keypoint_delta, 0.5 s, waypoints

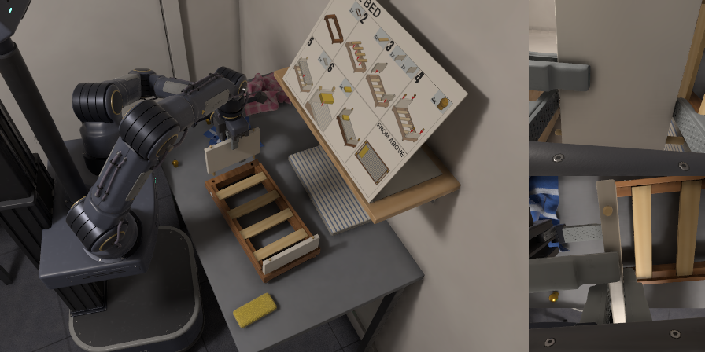R -79 1057 892, -1 100 0, 49 1 -87, 12. L -58 1093 912, 49 0 -87, 0 100 0, 110. Base. Camera 2019, 1 81 59, 100 -1 0

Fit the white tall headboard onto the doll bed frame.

R500500500505499490494499510 L501501499499500499499500500 B500500500
